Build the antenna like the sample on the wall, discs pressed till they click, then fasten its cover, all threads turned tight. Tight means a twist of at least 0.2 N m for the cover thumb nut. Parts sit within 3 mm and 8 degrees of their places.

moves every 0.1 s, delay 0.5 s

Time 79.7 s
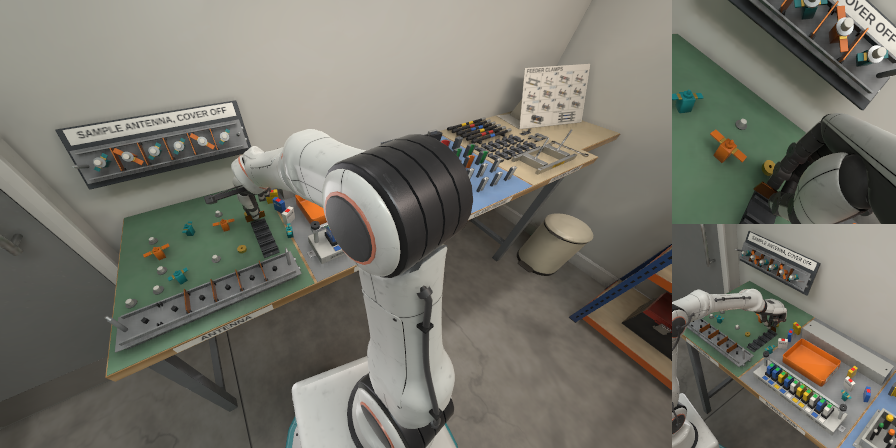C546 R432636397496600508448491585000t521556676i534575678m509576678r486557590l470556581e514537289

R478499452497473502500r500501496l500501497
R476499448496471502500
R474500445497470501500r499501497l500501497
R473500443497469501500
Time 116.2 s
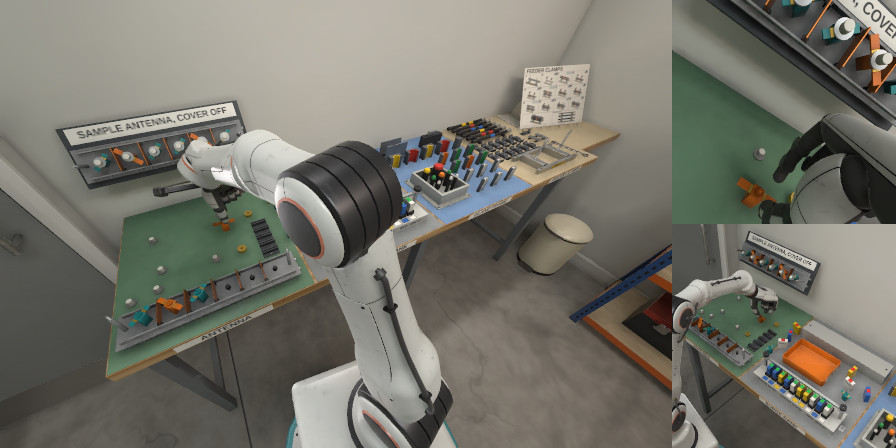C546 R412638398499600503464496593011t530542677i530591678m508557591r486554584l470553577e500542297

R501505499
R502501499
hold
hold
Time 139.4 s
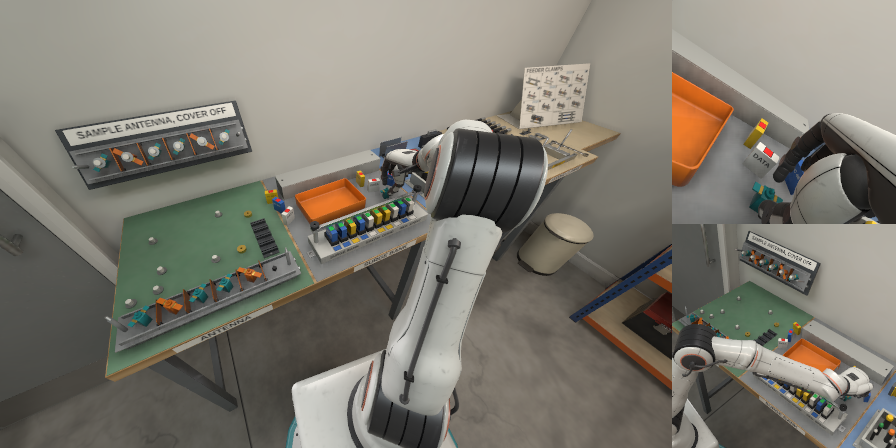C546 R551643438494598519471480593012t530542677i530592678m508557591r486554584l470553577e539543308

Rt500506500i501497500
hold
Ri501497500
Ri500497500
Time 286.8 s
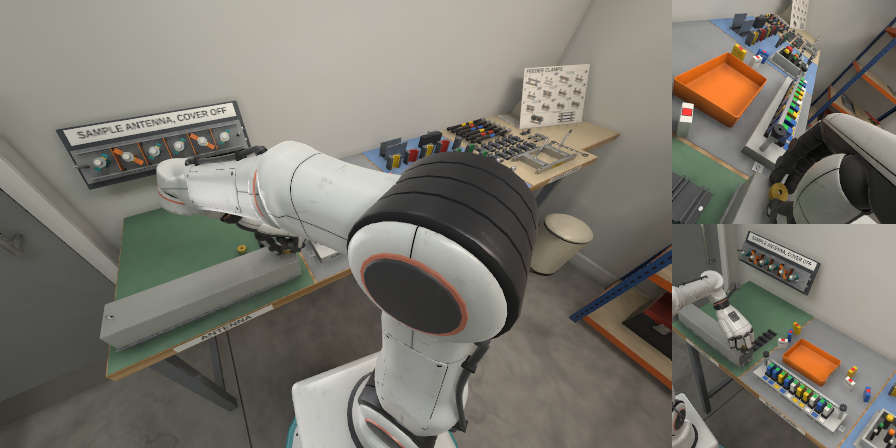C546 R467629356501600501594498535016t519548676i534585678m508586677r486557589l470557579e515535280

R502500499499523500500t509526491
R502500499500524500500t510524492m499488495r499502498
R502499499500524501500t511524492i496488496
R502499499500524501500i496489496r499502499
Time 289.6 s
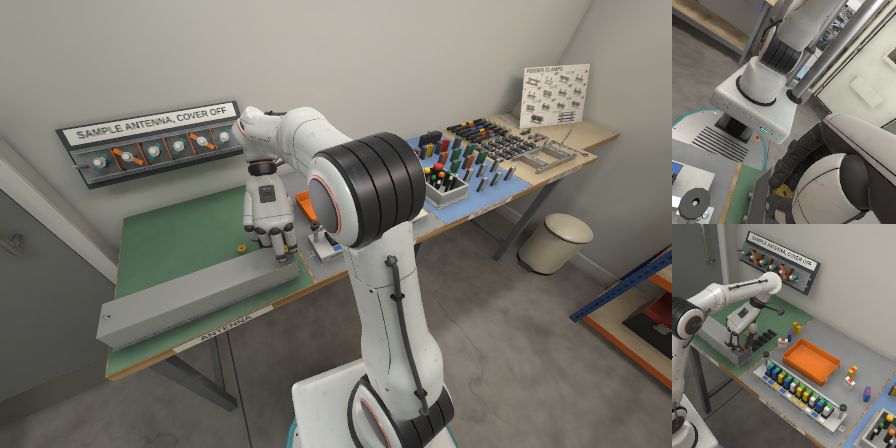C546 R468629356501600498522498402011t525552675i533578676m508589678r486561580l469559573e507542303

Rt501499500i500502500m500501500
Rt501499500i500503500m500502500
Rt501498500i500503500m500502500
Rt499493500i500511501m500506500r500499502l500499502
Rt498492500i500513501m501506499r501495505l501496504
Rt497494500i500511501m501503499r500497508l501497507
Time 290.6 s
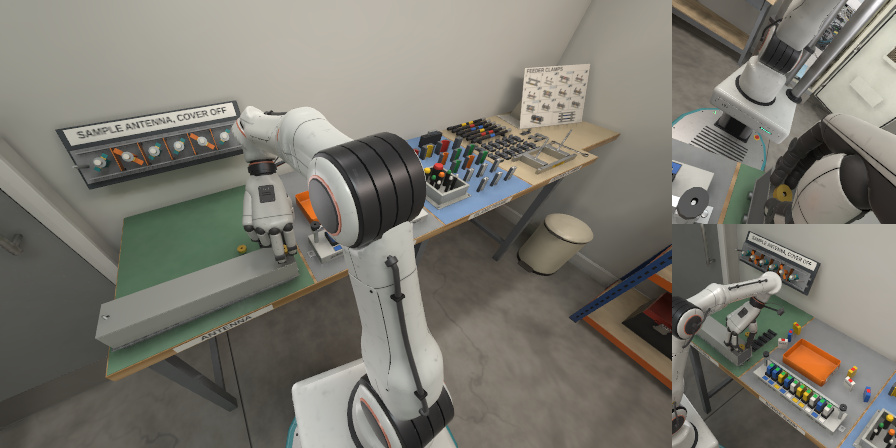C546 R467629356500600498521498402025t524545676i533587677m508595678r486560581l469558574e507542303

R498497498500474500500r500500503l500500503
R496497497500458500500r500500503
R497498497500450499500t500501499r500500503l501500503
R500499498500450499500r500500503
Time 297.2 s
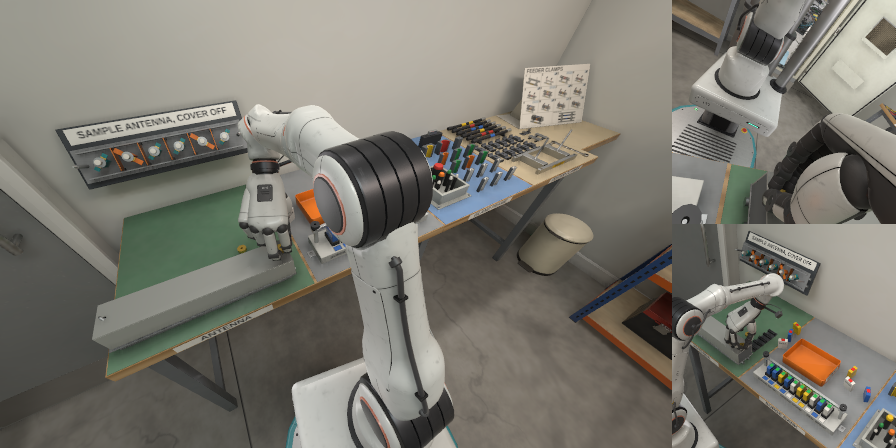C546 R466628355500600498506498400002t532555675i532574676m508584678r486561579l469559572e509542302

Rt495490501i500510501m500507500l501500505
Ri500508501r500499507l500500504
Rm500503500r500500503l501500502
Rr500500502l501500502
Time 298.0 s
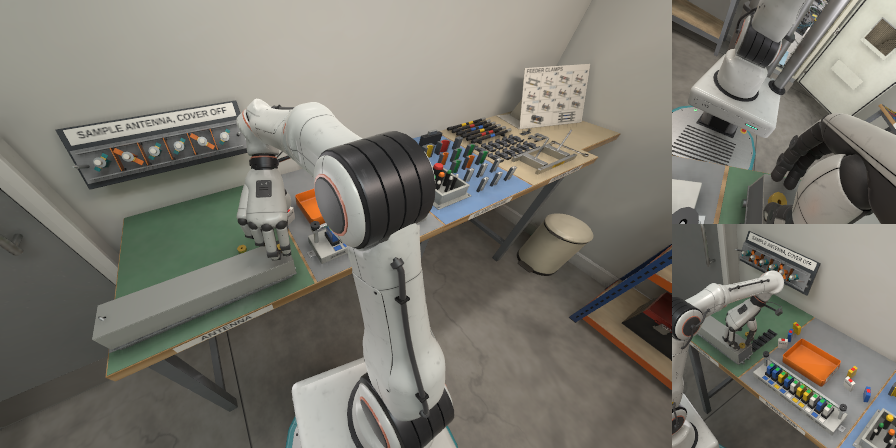C546 R466626355500600498506498400031t522540676i534593678m509593677r486557592l469557582e509541302

R500506500500478500500
R499508499500464500500
R499503499500459499500
R499499499501457499500
R499500498501456499500t499500500
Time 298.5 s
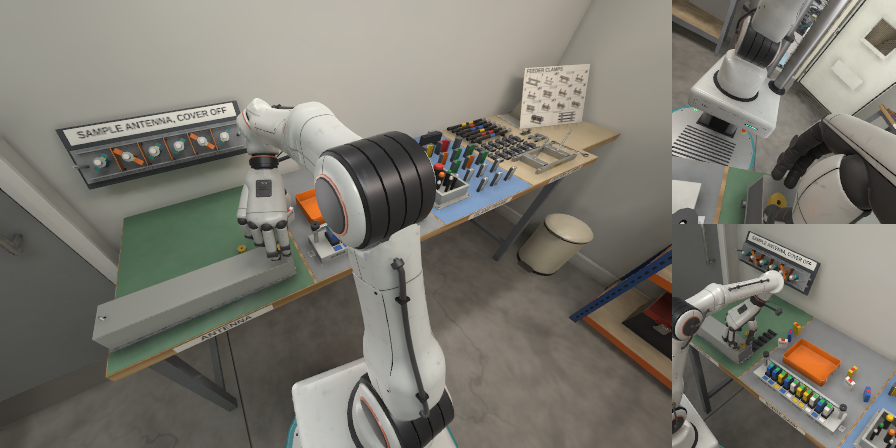C546 R466625355500600498507498400033t522540676i534593678m509594678r486557593l469555584e509541302

R500502498500457499500t498500500
R501502498500459499500
R501503498500467499500t498502500
R501501498501483499500
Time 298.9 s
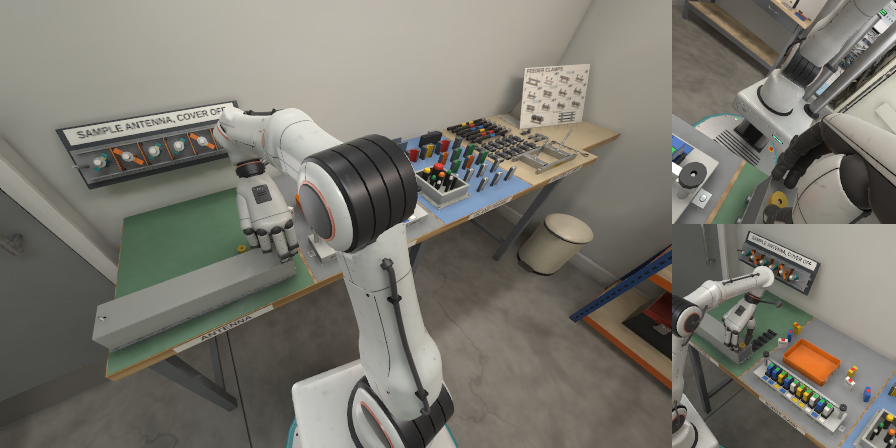C546 R466627355500600499557499418033t523539676i534593678m509594678r486557593l469555584e504542299

Rt499503500
Rt499503500
hold
R500500500t500502499i500496500m500496500
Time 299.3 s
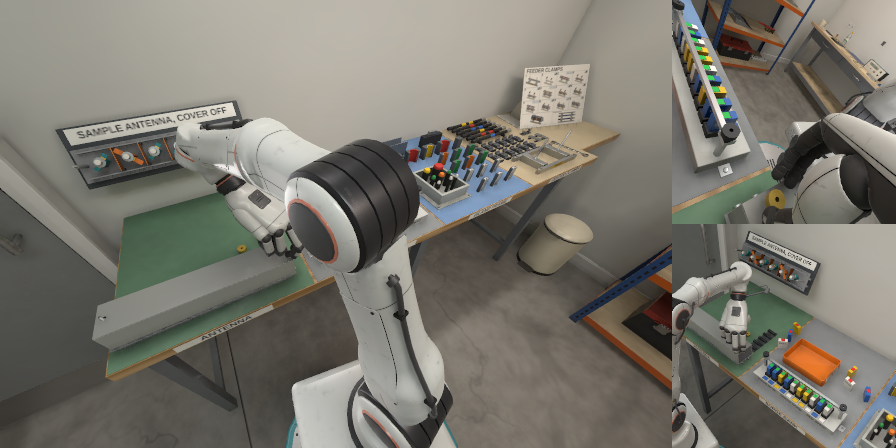C546 R465629355501600499595499468035t521537677i534593678m509594678r486557593l469555584e505539291

R496501503499500500500i500490500m500490500
R494501504i500489500m500488500
R497500502t501510499i499498499m500499499r500500499l501500499
Rt503524494i498494496m499495496r500500496l501501497
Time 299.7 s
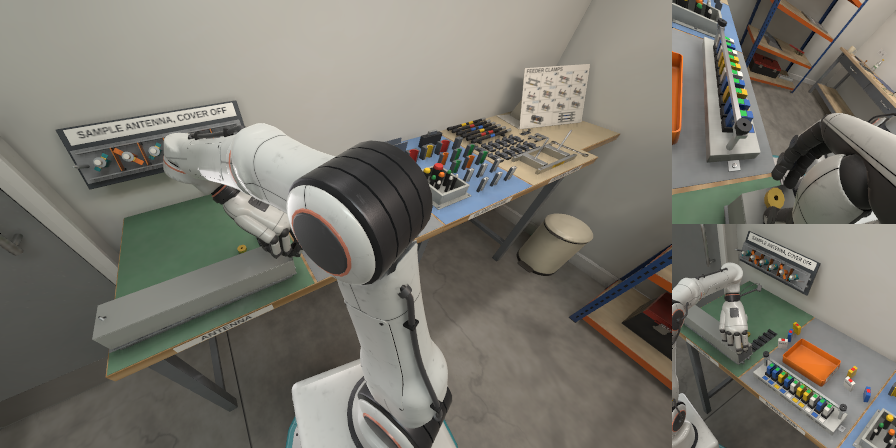C546 R465629355502600500597498476034t521538677i534593678m509594678r486557593l469555584e505539291

Rt504536487i497486493m499488492l501501496
Rt504537484i497482493m499484492r500500496l501501496
Rt505536485i497481493m499483492r500500496l501501497
R502498499500503500500r500500496l501501497
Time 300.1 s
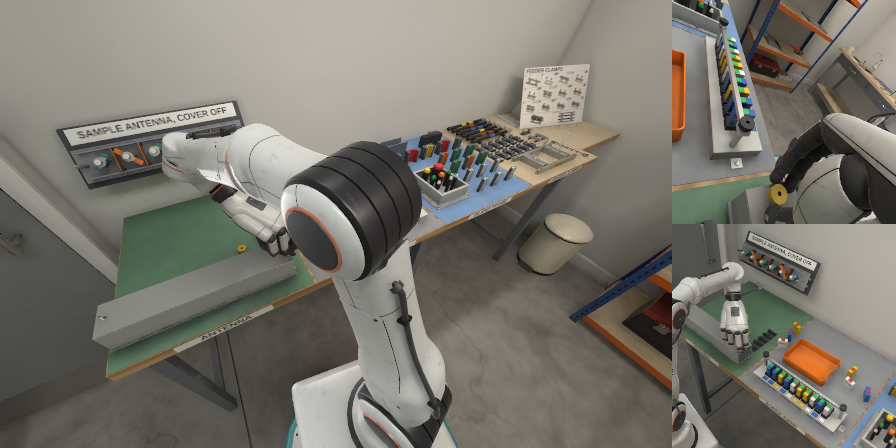C546 R463629356502600499597498476023t521541676i534586679m509585678r486557593l469555584e503540292

R502498499500511500500r500501496l500501497
R502499500500518500500r500501496l500501497
R502499499500520500500
R502499499500520501500r499501496l500501497
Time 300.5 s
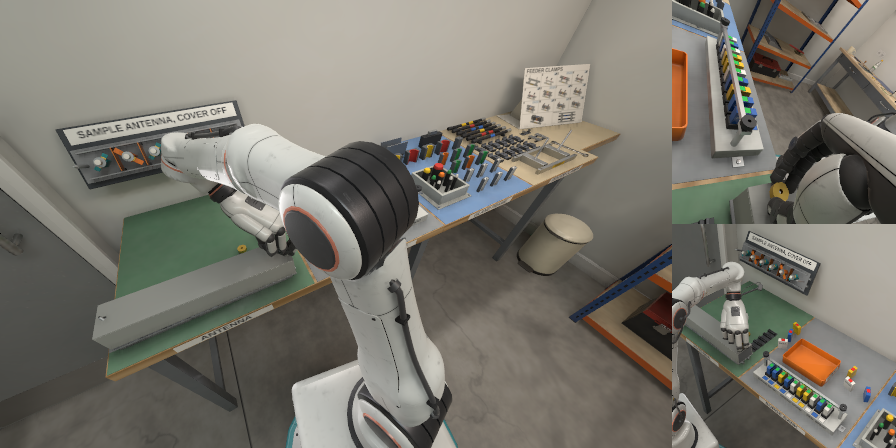C546 R463629356502600499597498477015t521550675i533586677m508586676r486557589l470557580e503540292

R501499499500520501500
R501499499499520500500t512536485i497483494r499501497l500501497
R501499499499521500500
R501499498500518501500t515536485m499480491r500502499
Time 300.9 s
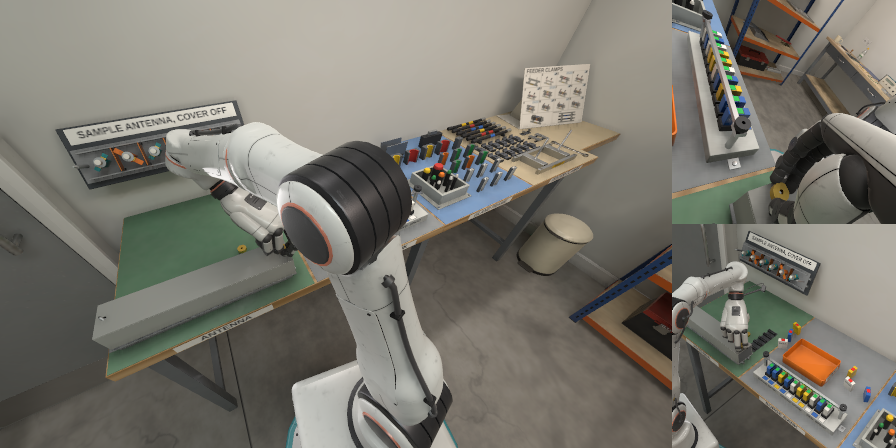C546 R463629357502600499593498463015t518550675i533585677m508586676r486558584l470558576e502541295

hold
R502499499500503501500t516536485m500483492r500502499
hold
hold
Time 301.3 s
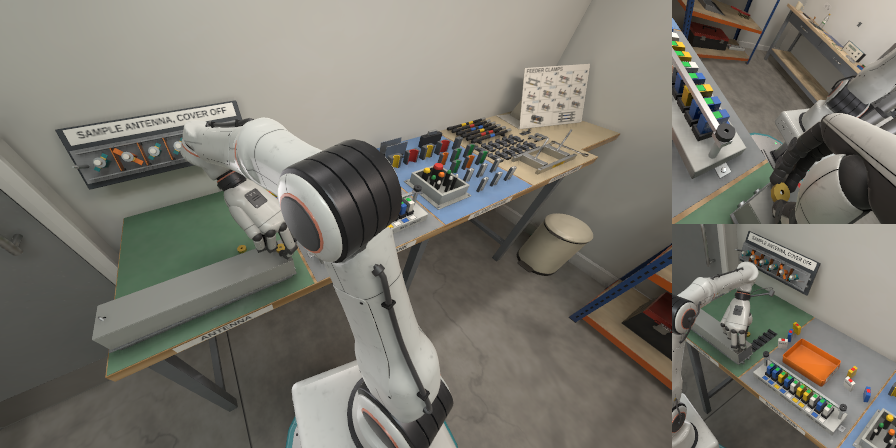C546 R463629357502600499578498438015t514550674i534584676m508588677r486559580l469559573e501543299

R502499499500510500500t517536484i496483493
R502499499500520500500
R502499499500523500500
R502499498500522501500
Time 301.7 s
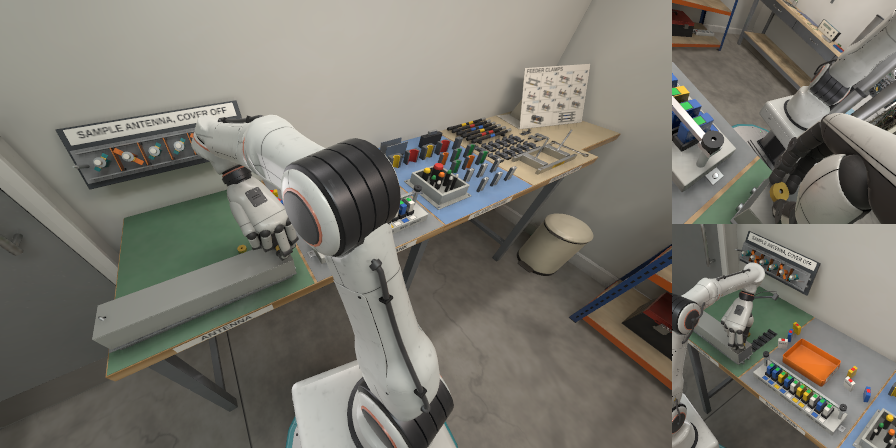C546 R463629357501600498567498426013t514550674i534584677m507585676r486561579l469559572e501543301

R502498498500514501500t515536485m500482492
R501498498
R500498498500502501500t518536484
hold
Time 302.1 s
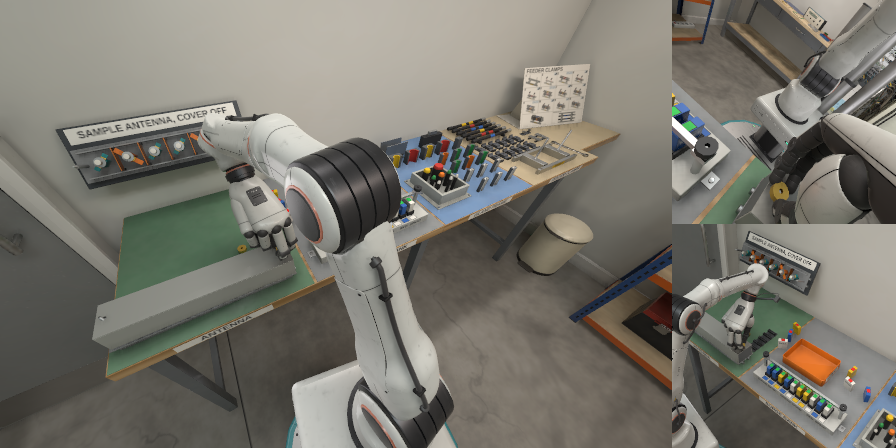C546 R463629357502600498553498415013t517551674i535583676m508586676r486561579l469559572e502544303

hold
Rt519536485i495484494m499480491
hold
hold
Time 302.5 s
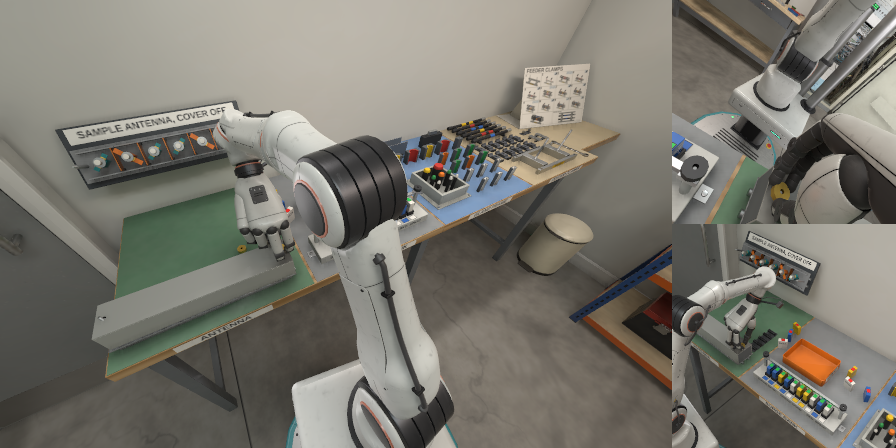C546 R464629357501600498539498408013t516551674i535582676m508587677r486561579l469559572e503544304

R501499499500503500500
R501499499500511500500
R501499500500520500500
R501499500500524500500t518536484m499479490
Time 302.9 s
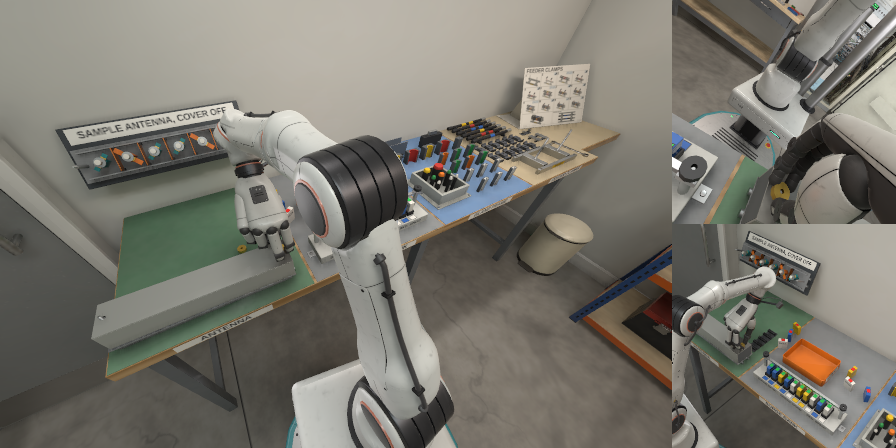C546 R463629357500600498539498408013t517551675i534583676m508587677r486561579l469559572e504544304

R501499499501523501500
R500499499501515501500
Rt493527488i498487495m501480492
Rt491523489
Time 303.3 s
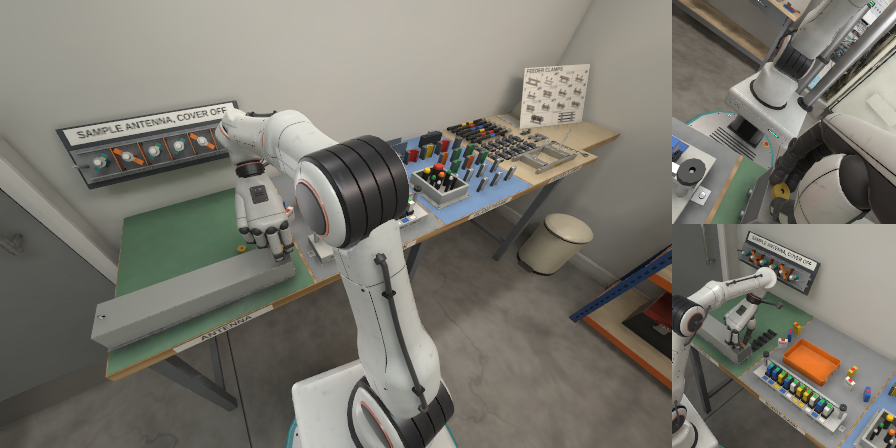C546 R464629357501600498530498405013t518551675i534583677m508588677r486561579l469559572e505544304

Rt491522490i498484495m500486494
Rt491521490
Rt491518492i498485495m500488495
Rt491516494i499486495m500490496
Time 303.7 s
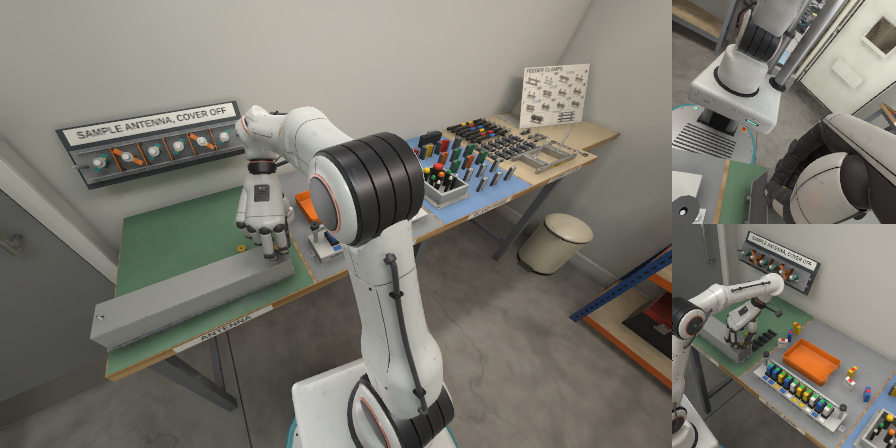C546 R464629356501600498505498400000t536564671i532579675m507584676r486561579l469559572e507543304

Rt491511496i499488496m500493497
Rt491508497i499490497m500495498
R502499501t492507498m500496499
R502494501t491503499i499493498m500499500r500500502l501499502
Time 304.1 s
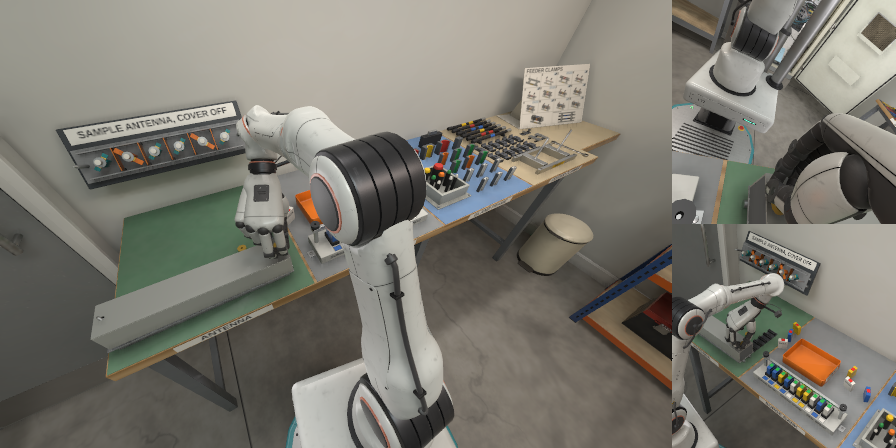C546 R463629356500600498503498400000t534566671i532581677m508577675r486561579l469559572e508542304

R502488501t490493501i500499499m500505501r500496505l501498507
R501489500t490485503i501505500m501509502r500497508l500499507
Rt492484504i501506501m501510503r500498511l501498509
Rl501498506
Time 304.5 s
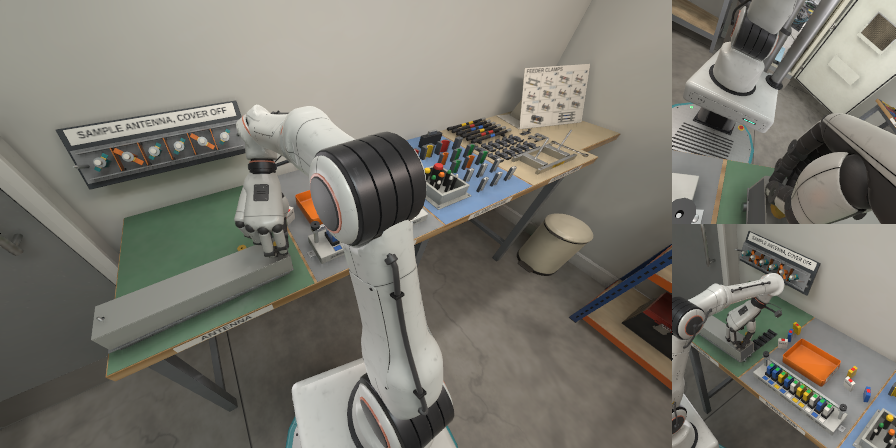C546 R463629356500600498503498400000t533565672i533580677m508576675r486561579l469559572e508542304

Rt498493502r500500506l501498504
R501500500l500499502
Rt499488501i500506500m500506500l500500501
Rt499484500i500508500m500508500
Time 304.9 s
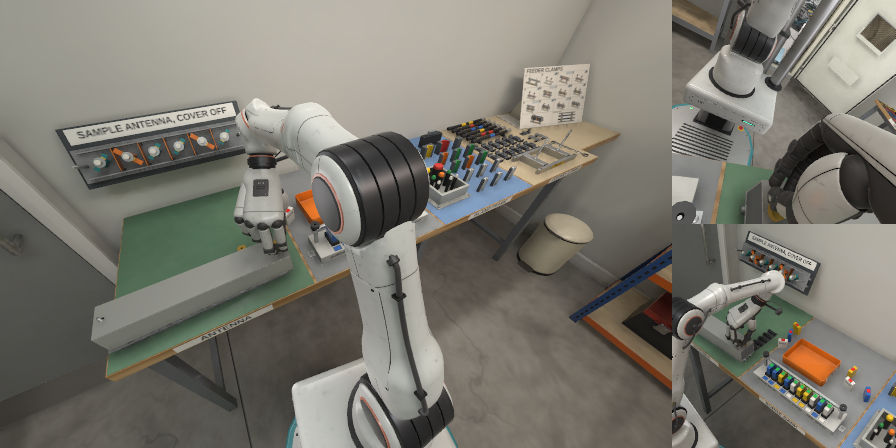C546 R463626356500600498503498400007t523554675i533582677m509582677r486557586l469558579e508542303

R501500500t499485500
Rt500496500
Rt501503500
Rt501505500
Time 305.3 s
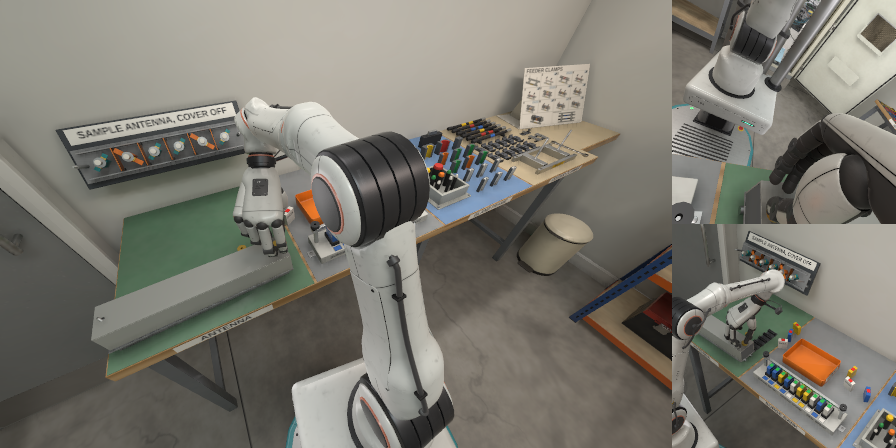C546 R463626356500600498503498400015t522550676i534586678m509586678r486557594l470555584e508542303

hold
R501499499500499500500
R500503499500486500500
R499508500500469500500
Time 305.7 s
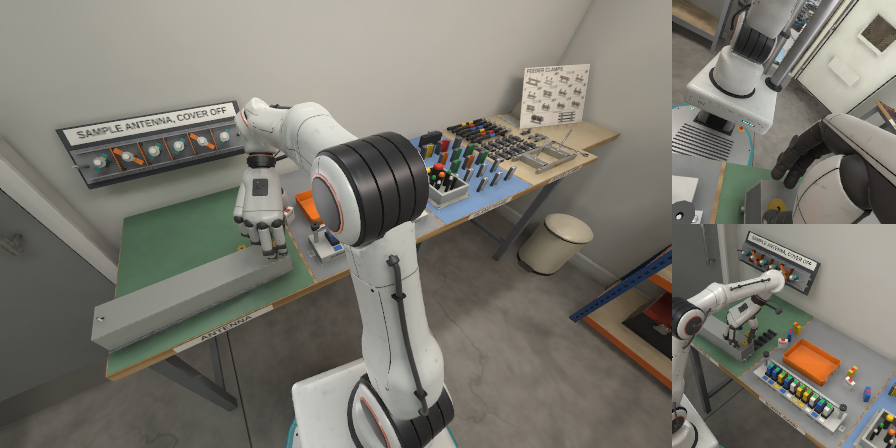C546 R464626357500600498504498400037t521535677i534594678m509594678r486557594l470555585e508542303

R499506499500460500500
R499502498499457499500
R498502498499456499500t495499500
R498504497499456499500t492499500
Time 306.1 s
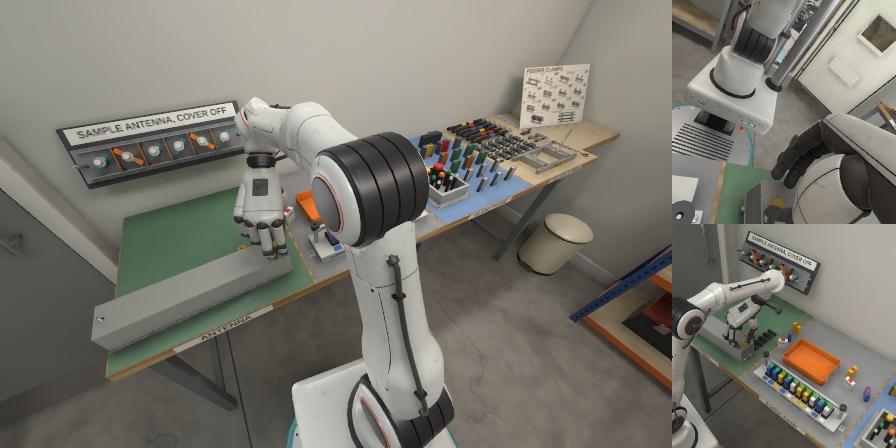C546 R464626356500600498507498400033t521539677i534594678m509594678r486557594l470555585e507542303

R498506496499456498500t489497501
R498508495499459498500t487496501
R499508495499473498500t486495501
R500509495t485493501
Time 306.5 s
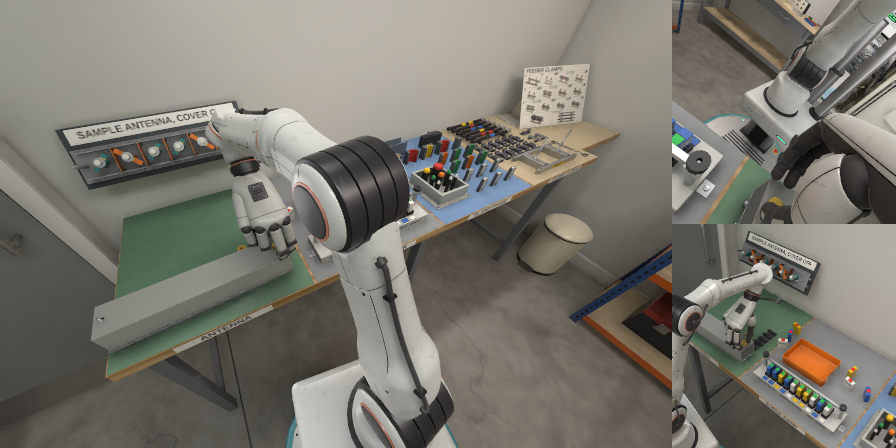C546 R463627357500600499563499422032t528541676i534594678m509594678r486557594l470555585e502543300

Rt485491501
R500509496497499499500t485490502
Rt487489502
Rt487488502
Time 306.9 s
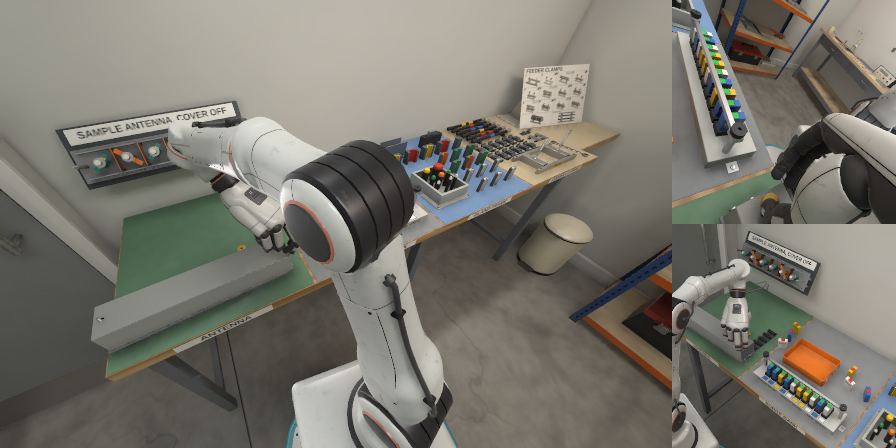C546 R463627358500600501595500467028t529545676i534594678m509594678r486557594l470555585e503540293

hold
R500505497t487486502
R500501499t487486501
R501495503t502498500
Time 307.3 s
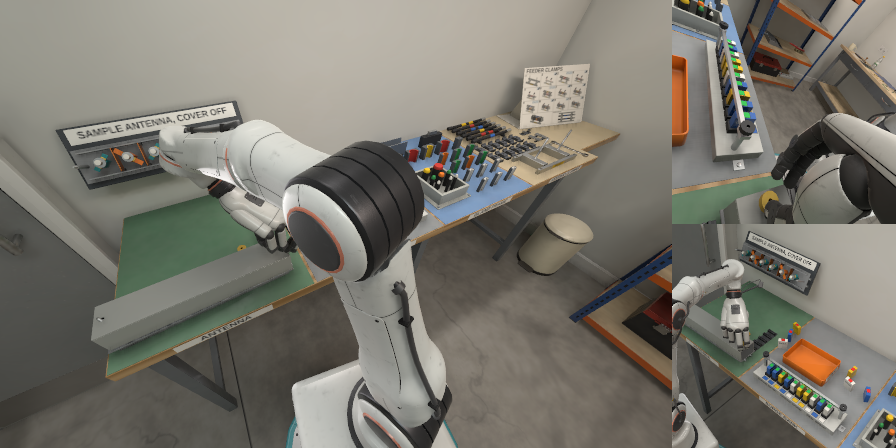C546 R463627357500600501597500476028t522545676i534594678m509594678r486557594l470555585e504540292

R502491501500499499500t510506500
R500494501500484499500t510507500
R498498501500464500500t506505499
R497499501500453500500
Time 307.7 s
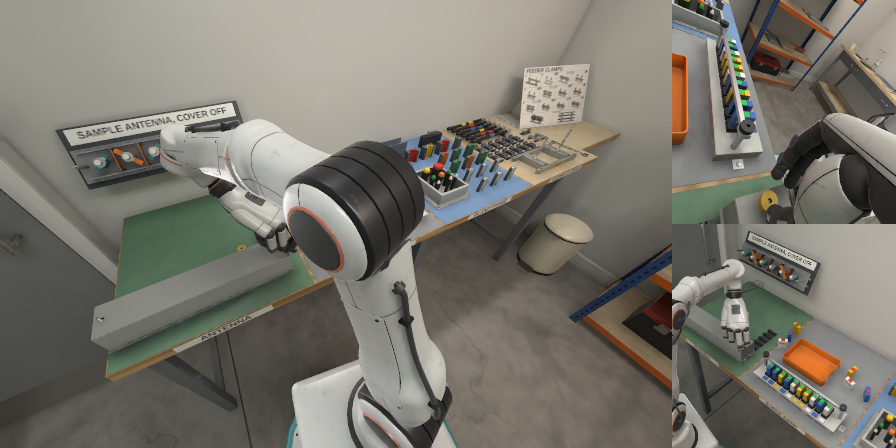C546 R463627357500600500597500476036t513536677i534594678m509594678r486557594l470555585e503540292

R497498501501450500500
R497500502501448501500
R498502502501448501500
R499503500501450501500
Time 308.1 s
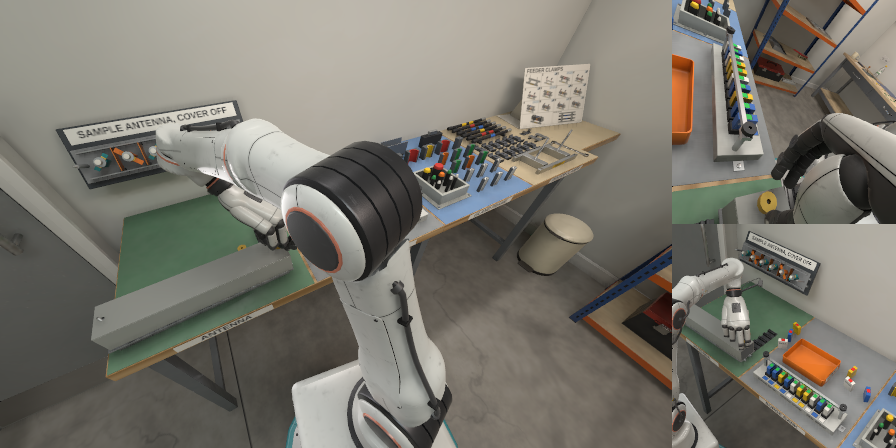C546 R462625358502600499600498494035t520538677i534594678m509594678r486557594l470555585e506538288

R500504499501450501500
R502504499501453501500
R502504499501455502500
R502502499502468502500
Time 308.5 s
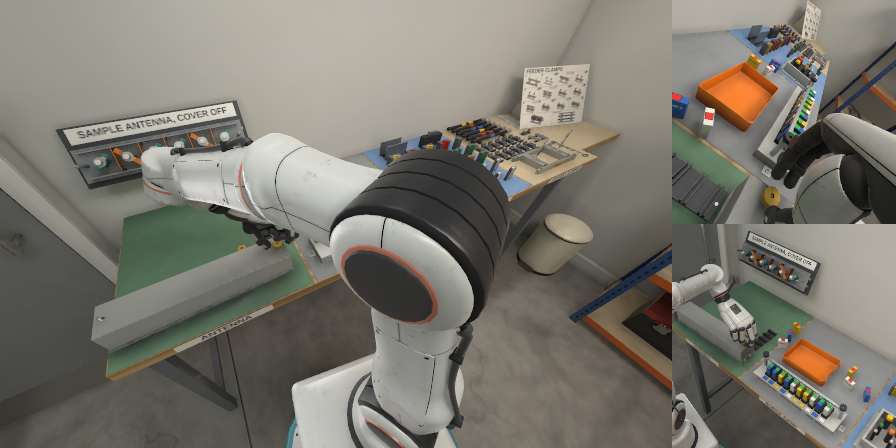C546 R461626359502600500576499565034t521539676i534594678m509594678r486557594l470555585e522534275

R502499500502486502500
hold
hold
Ri500499500m500499500
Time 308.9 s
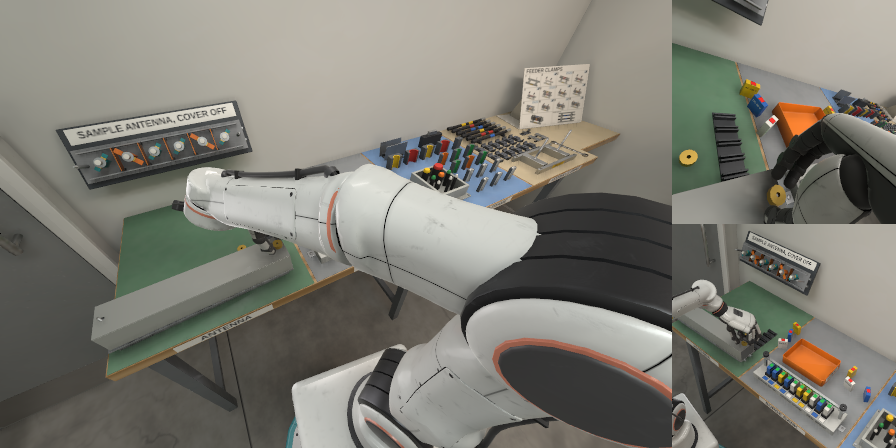C546 R460628359502600500512500599034t521539676i534594678m509594678r486557594l470555585e539535261

R501501498t500505500i500493500m500493500
R501502497t500511500i500489500m500488500
Rt500511500i500494500m500494500
Rt500504500i499499500m500500499
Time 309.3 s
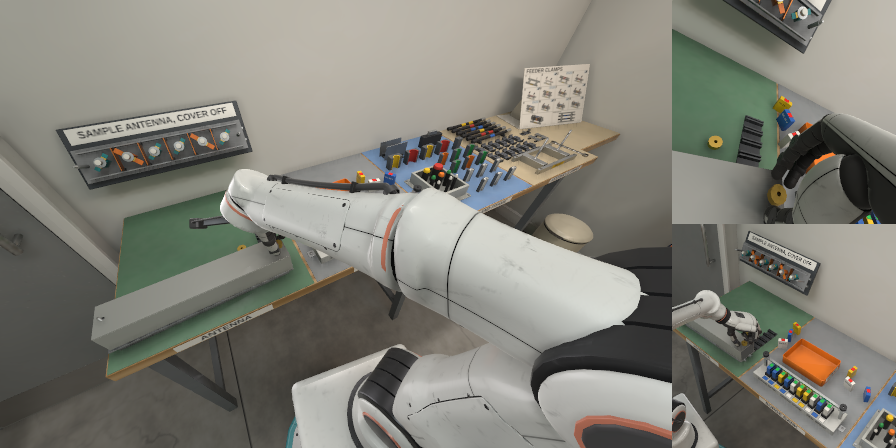C546 R461628359500600502491498600034t521539676i534594678m509594678r486557594l470555585e541536258

Rt501504498i499494498m499494497r500500499
Rt502517494i498487496m499487495r500500496l501501497
Rt503529489i497481494m499481492l501501496
R501500499499502500500t504536485i496479492m499478490r500500496
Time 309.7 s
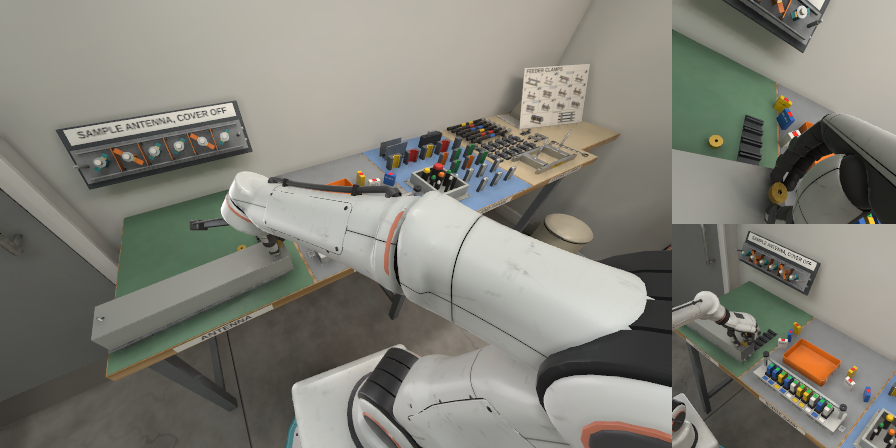C546 R461629359500600502491498600020t521546677i534587679m509588679r486557594l470555585e542536257

R500500499499511500500t504536485r500500496l501501496
R500500499500521500500r500500496
R500500499500525500500t504534486r500501496l500501497
R500500499500524500500t506533487i496482493m499479491r499501496l500500497
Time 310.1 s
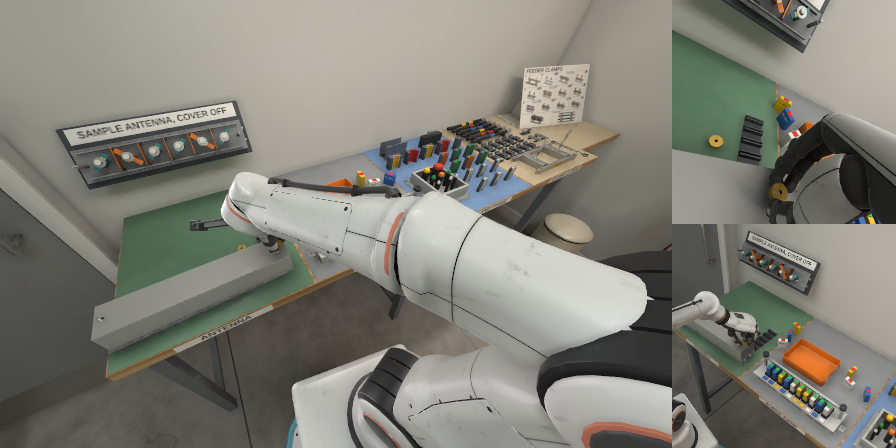C546 R461629359500600502491498600016t522548676i534585678m509587678r486557591l470556582e542536257

R500500499500514500500t507530488i496483494m499481492r499501496l500501497
R501500499t509529489i496485495r500501496l500501497
Rt511527490i497486495m498481492r500501497l500501497
Rt511526491i497487495m498482492r500502498
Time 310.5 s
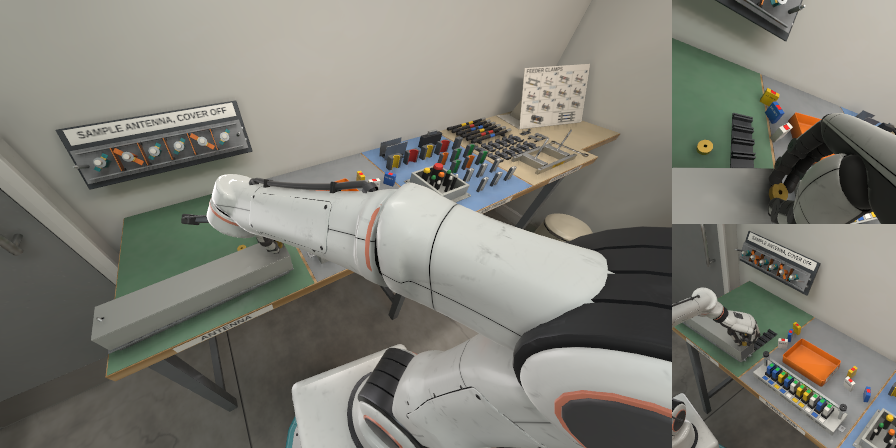C546 R460629359500600502518498598014t518550675i534583678m509587678r486558586l470557578e538535263

R502500499499502500500t511527490m499481492r499502498l500501498
R501500499499506500500t511529489i496485494
R501500499499510500500t512529489r499501499
R501500499499513500500m498480491
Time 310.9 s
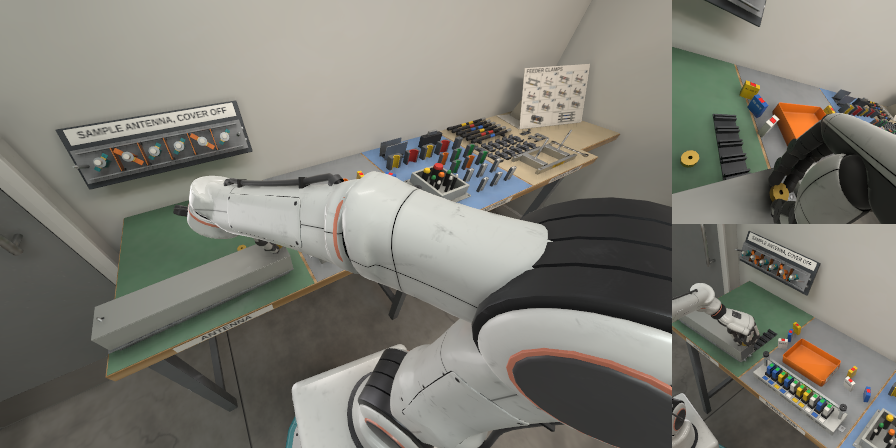C546 R460629359500600503529497596014t516550675i534582678m510587678r486559582l469559574e535534265

R501500499500513500500
R502500499500508500500
Rt515529489
Rt516530489
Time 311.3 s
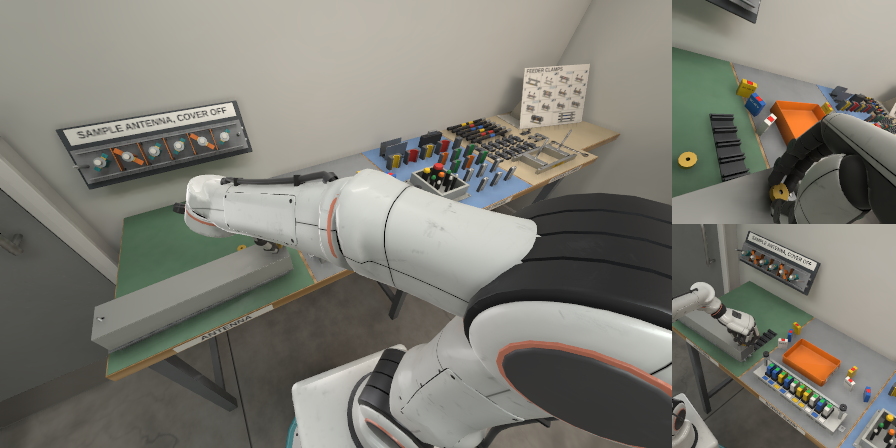C546 R460629359500600502536498593013t516550675i535582678m510587679r485560579l469560572e533534267

hold
Rt512523492i496489496m500484493
Rt504508498i499496499m500494498
Rt500499500i500501500m500501500
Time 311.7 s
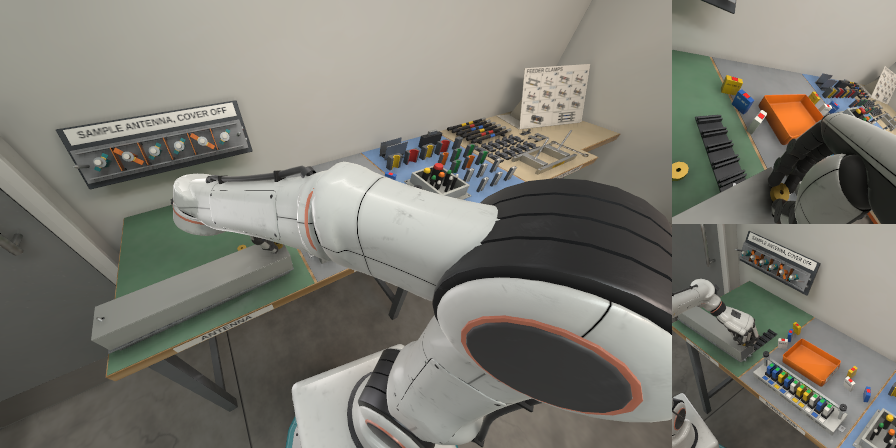C546 R460629359500600503546498589012t515550675i535581677m508587679r485561579l469560572e530534269

Rt500499500i500501500
Rt501498500i500502500m500501500
Rt501498500i500502500m500501500
Rt502494500i500507499m500505499r500499502l500499502
Rt503492501i500511500m500507499r501496505
Rt504493501i499511500m501504499r500498508l501497507
Rt504496501i498505501r500499506l502496506
R500498500t504497501i498500500m501499500r500500504l501498507
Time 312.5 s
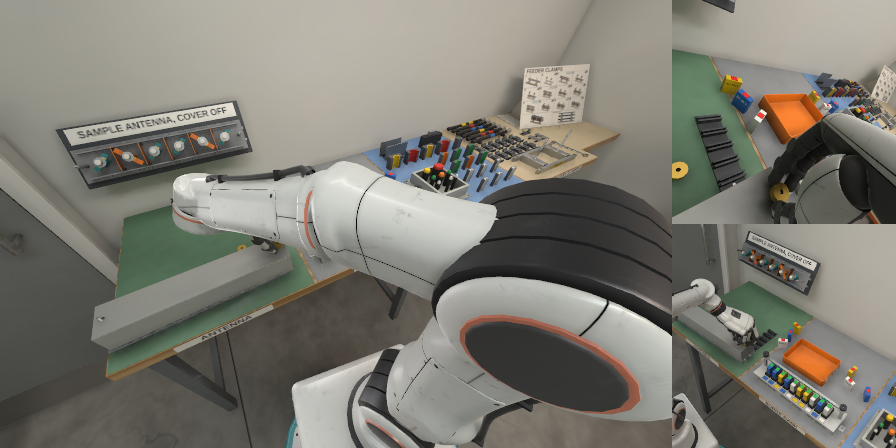C546 R460629359500600502547498588017t515548675i536584678m508589679r485561579l469560572e530534269

R501489500t503497501i499498500m500499500r500500503l501499506
R502480501500498500500t501499500r500500503l500501504
R506480507500488500500r500500503l501500502
R509485514500477500500r500500503
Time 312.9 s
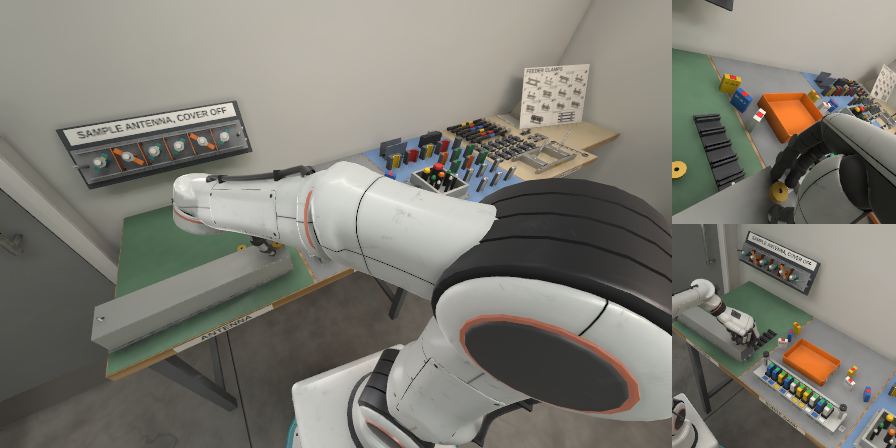C546 R460629359500600502547498588033t518541676i536595678m508595678r486557584l468558575e530534269

R512492517500471500500r500500503l501500501
R513497518500468500500
R513499517501470500500
R511499515501474501500
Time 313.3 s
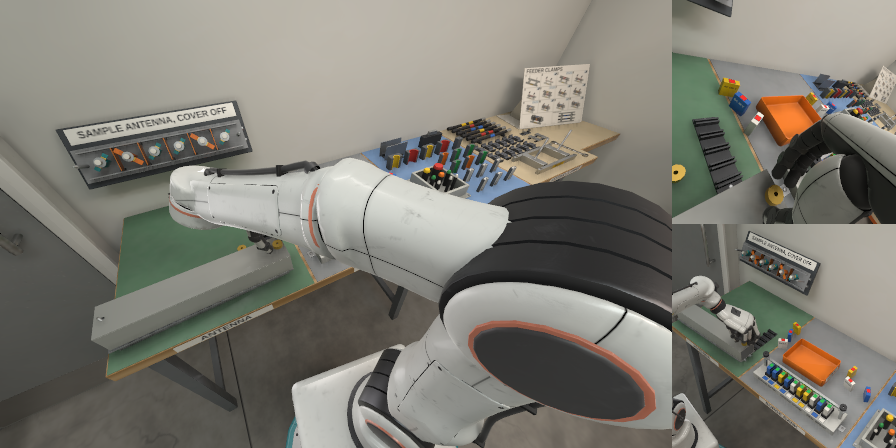C546 R461624359500600502544498590035t522538677i534594678m509594678r486557591l469556584e533534267

R510500513501477501500
R509499513501480501500
R508499512501481501500
R508499511501482501500
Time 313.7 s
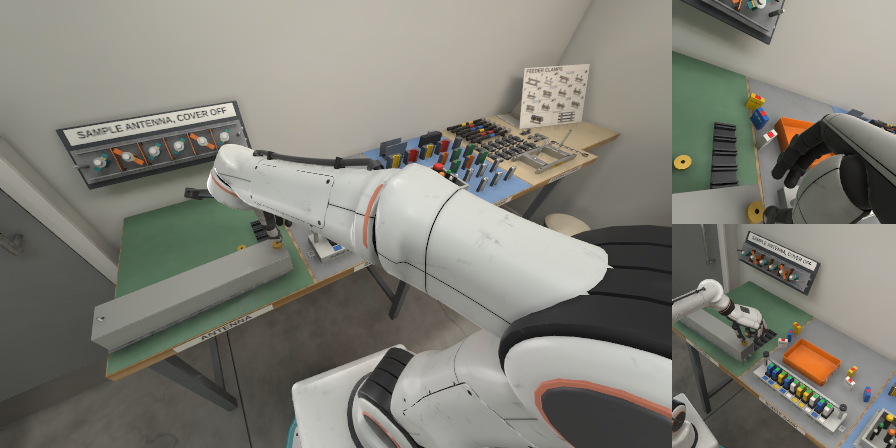C546 R464621365501600500507500600035t522538676i534594678m509594678r486557594l470556585e538535260

R508499511501482501500
R508500511501483501500
R508500511500483500500
R508500511500482500500
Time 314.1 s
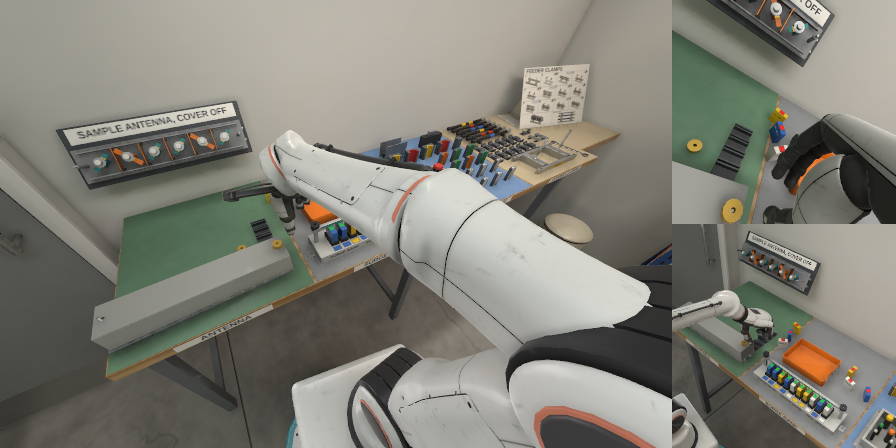C546 R469621372500600500470500595035t522538676i534594678m509594678r486557594l470556585e537536255

R508501512500480500500
R508501513500478500500
R509500514500477501500
R511503516500474501500
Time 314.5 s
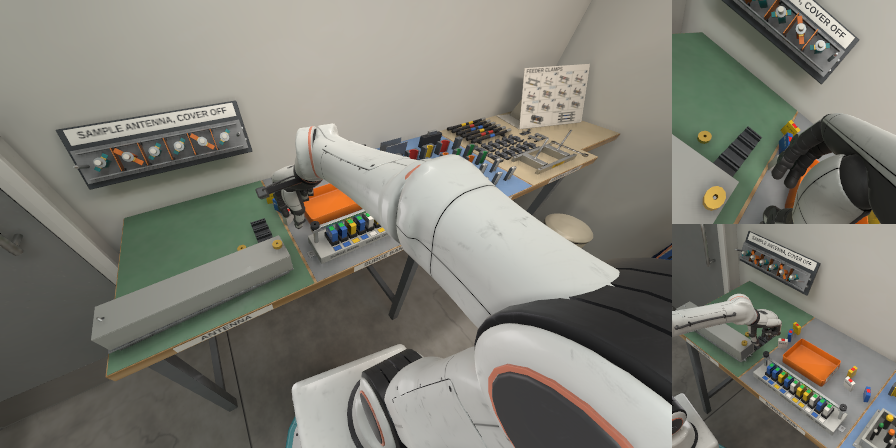C546 R472621377499600501442499582035t522538676i534594678m509594678r486557594l470556585e532535259

R512507517500471500500
R512516518499469500500
R512524517499470500500
R508528512499480500500
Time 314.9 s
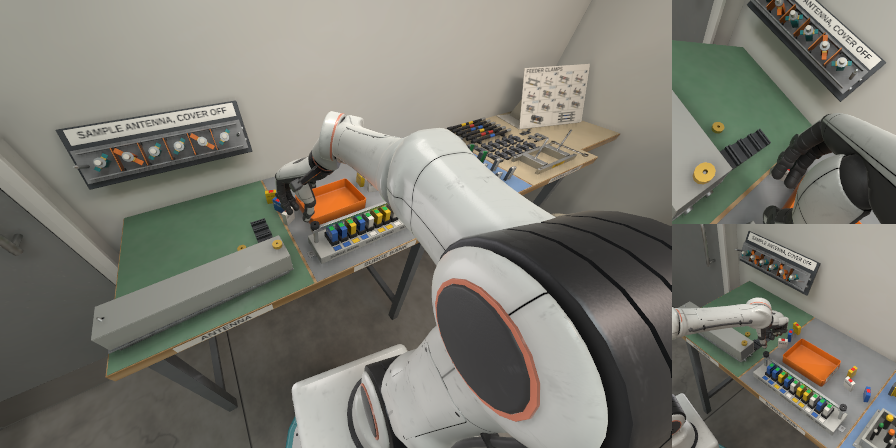C546 R475621382499600501422499563035t522538676i534594678m509594678r486557594l470556585e528534266

R504526505499491499500
R502515500500497499500
R501505499
hold
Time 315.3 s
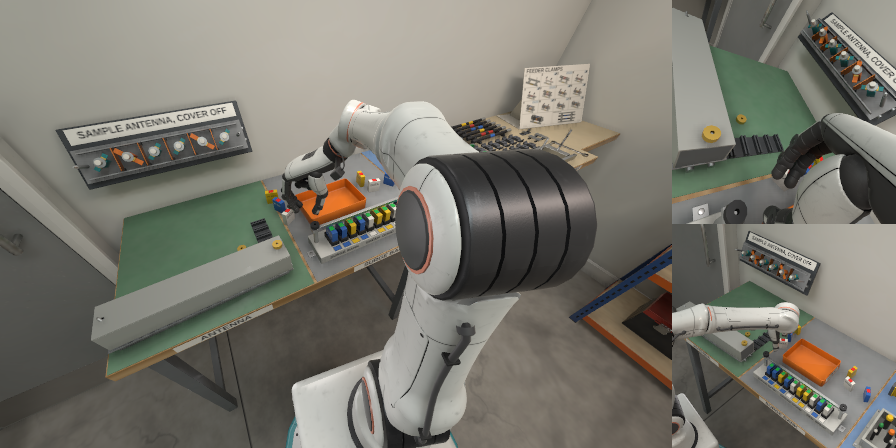C546 R480626390498600501402498519035t522538676i534594678m509594678r486557594l470556585e525536292

hold
B500502500
B500511500
B501524500
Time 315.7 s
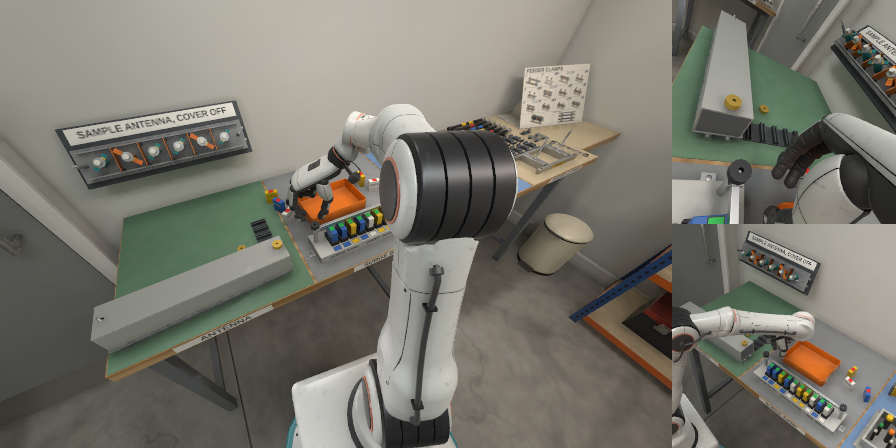C546 R481635392498600500400498505035t522538676i534594678m509594678r486557594l470556585e525538298

B501537500
B502547499
B502556499
B502560500
